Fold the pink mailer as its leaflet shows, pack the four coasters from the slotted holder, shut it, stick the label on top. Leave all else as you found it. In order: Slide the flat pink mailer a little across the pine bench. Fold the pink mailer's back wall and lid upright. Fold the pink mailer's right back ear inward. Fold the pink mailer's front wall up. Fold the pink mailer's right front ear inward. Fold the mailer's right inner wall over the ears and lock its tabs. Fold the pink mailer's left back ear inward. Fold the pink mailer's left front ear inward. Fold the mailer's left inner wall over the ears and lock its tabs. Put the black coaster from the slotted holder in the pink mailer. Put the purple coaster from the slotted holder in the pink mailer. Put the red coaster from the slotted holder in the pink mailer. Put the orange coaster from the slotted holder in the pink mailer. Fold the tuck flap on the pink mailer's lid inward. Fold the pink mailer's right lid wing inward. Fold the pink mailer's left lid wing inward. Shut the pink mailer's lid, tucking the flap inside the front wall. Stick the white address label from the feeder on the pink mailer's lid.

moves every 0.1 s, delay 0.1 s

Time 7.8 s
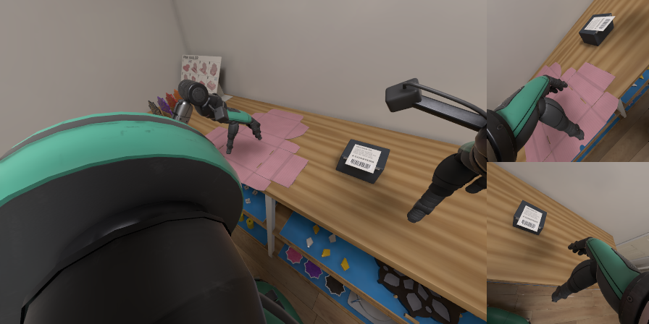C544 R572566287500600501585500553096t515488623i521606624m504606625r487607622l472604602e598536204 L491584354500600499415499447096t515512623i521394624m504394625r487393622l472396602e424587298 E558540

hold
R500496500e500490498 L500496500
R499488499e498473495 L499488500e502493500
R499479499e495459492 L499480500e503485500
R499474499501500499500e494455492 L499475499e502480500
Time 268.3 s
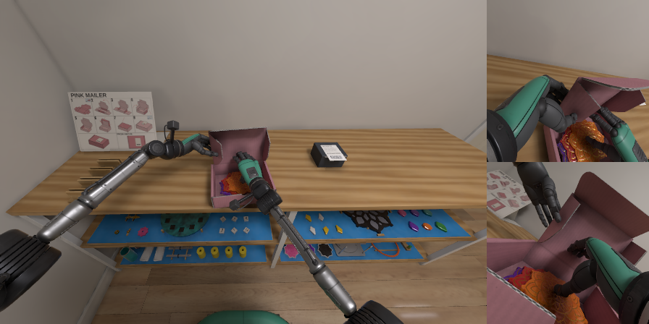C542 R496618369472567569474426561083t515501624i521599626m504599625r488599622l473599605e560607249 L474599374585553506506502400042t515486623i522429625m504428625r488425621l472427609e402579268 E500537

L485501500500498500500t500509501i499489501m500491501r500493500l501491500
Rt501483496 L485501502t500500501m500500502
Rt502482496 L483501504500498500500t500495501m500503502l501497500
Rt500483496 L479501505t500494500m500502500
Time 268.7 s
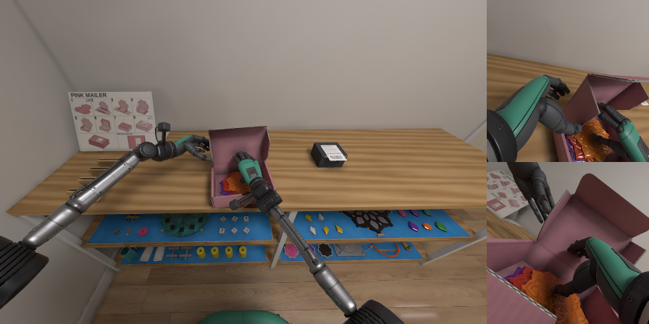C542 R496619369472567569474426562082t515502624i521599626m504599625r487599622l473599605e560607249 L467599374584553508508502400071t515499624i521414625m504413625r488414621l473415609e399578266 E500537

Rt502482496 L483501504500499501500t500495500l500497500
L492501502t500495500
Rt503482496
Rt500482496
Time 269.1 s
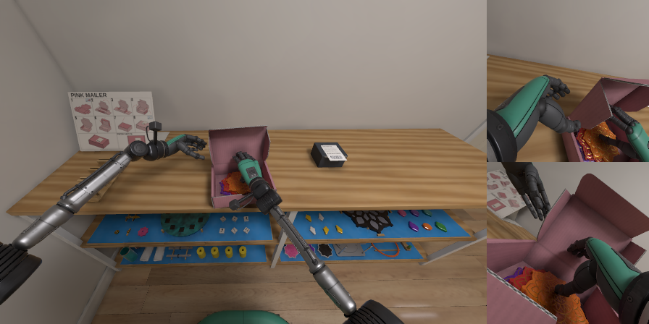C542 R496618369472567569474426562083t514501624i521599626m504599625r487599622l473599605e560607249 L462599374584554509509503400065t515494624i521414626m504414625r488414621l473411609e399578265 E500537

Rt502482496
Rt502482496
Rt503482496
Rt501482496 L500502502
Rt502482496
Rt501482496
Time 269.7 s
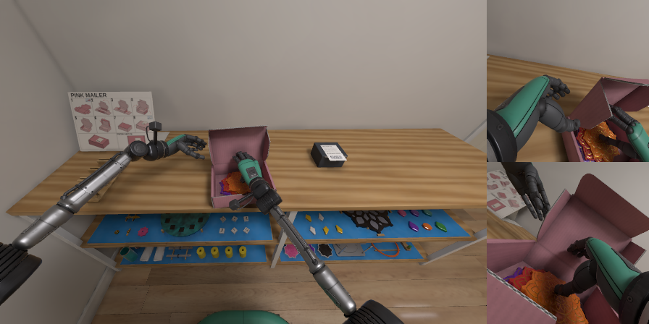C542 R496618369471567569474426562083t514501624i521599626m504599625r487599622l473599605e560607249 L462599375584554509509503400063t515492625i521414626m504414625r488414621l473411609e399578265 E500537

Rt503482496
hold
R503507497t501495499i500497500m500495501r500496500l500497501 L495500501
R505493482t500504500i500491500m500490501r500491500l500493503 L482500499e492496495
R506475468499501500500t499507500i500489500m500487501r500488500l500492503e523503481 L472502497e490495492
R505458465496501499500t500504500i500490500m500490500r500490500l500492503e529498490 L473505495501503503500
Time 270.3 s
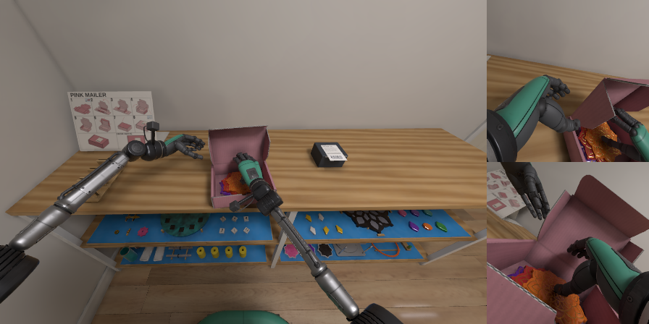C543 R497616363472568568474426563076t515502624i521593626m504592626r487593622l473594607e565608243 L457599373584554509509502400063t515492625i521414626m504414625r488414621l473411609e396576262 E500537

R505452469492502497500t500504500i500497500m500495500r500495500l500494502 L481509495501505506500
R504451474488502496500t500503500i500497500r500497500 L492514498502507508500
R502450478485502495500t500505500i500499500m500499499 L500516501502508509500
R501449480484502494500t500499500i500501500l500501500 L503517502502508510500
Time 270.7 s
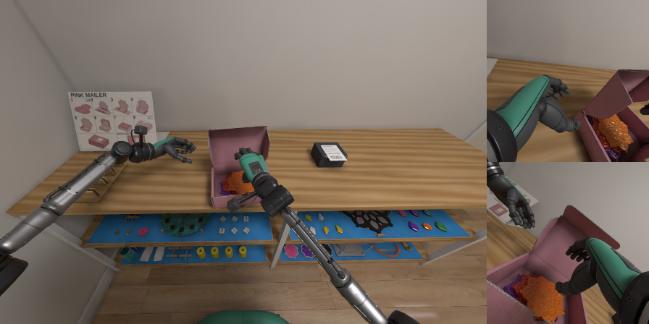C542 R499596351477577560473436572063t515508624i521586626m504585626r487585622l473587610e572605249 L451604372579561504500505400063t515492625i521414626m504414625r488414621l473411609e397576264 E500537

R500448484484502494500t500501500i501500500l500500499e489484545 L503517501502507510500
R497449496484502494500i500499500l500500499e491470562 L503516499502507509500
R493453512484502495500t500501500i500498500l500499500e494454571 L503516499502508509500
R489462530487501496500e495445566 L504517501503508510500
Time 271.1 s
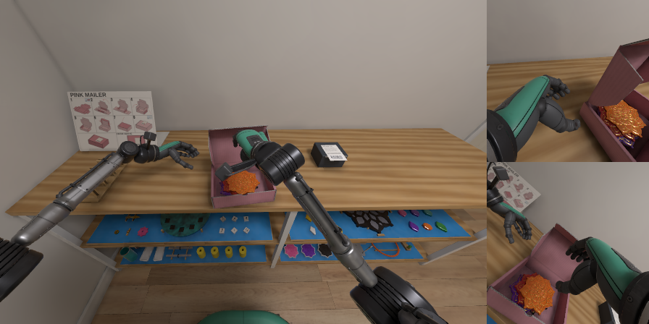C542 R499575347486590541471456585061t515509624i521586626m504584625r487585622l473587609e568593273 L451611372570571497488508401063t515492625i521414626m504414625r488414621l473411609e400577267 E500537

R486471542490501496500e495442555 L506518501503508510500
R485476547491501497500e493441546 L511520501502507509500
R485477549492501498500e488442536 L517520502501505507500
R486480549493502499500e477450526 L524520503501503504500
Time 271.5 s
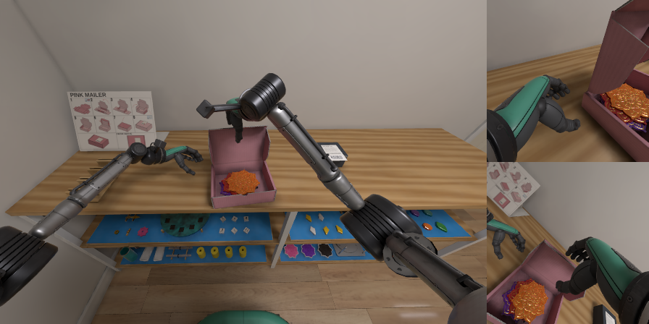C542 R493563364492596527471472592060t515509624i521585626m504584625r487585622l473587609e564568293 L455620372559580493476509403063t515492625i521414626m504414625r488414621l473411609e405577271 E500537

R488488548495501499500 L526517502
R490507542497500499500 L524513498
R494518533 L519508496
R498515518 L510504497
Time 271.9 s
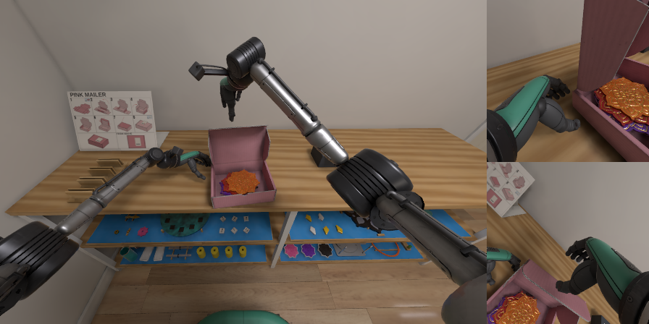C542 R488560380495598519471481594060t515509624i521585626m504584625r487585622l473587609e554556297 L464626373557582492474509404063t515492625i521414626m504414625r488414621l473411609e409580272 E500537

hold
hold
hold
L500500500
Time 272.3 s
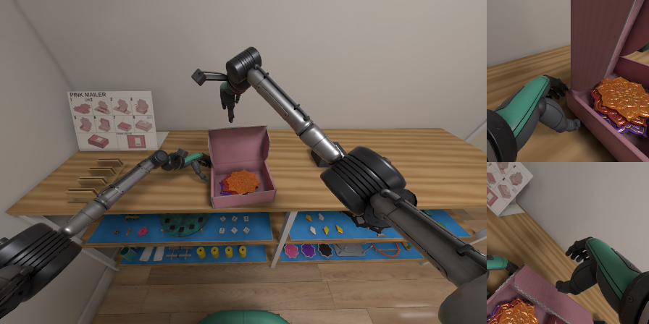C542 R487564385494598520471480594060t515509624i521585626m504584625r487585622l473587609e552556297 L467627372557582492474509404063t515492625i521414626m504414625r488414621l473411609e409580272 E500537

hold
L501499499
hold
hold
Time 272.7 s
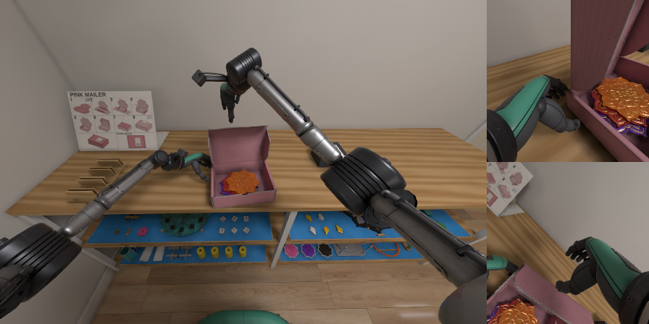C542 R487564385494598520471479594060t515509624i521585626m504584625r487585622l473587609e552556297 L467627372557582492474509404063t515492625i521414626m504414625r488414621l473411609e409580272 E500537

R499509487498500500500
R499517473496500499500
R502519466494500498500
R504517465493500498500
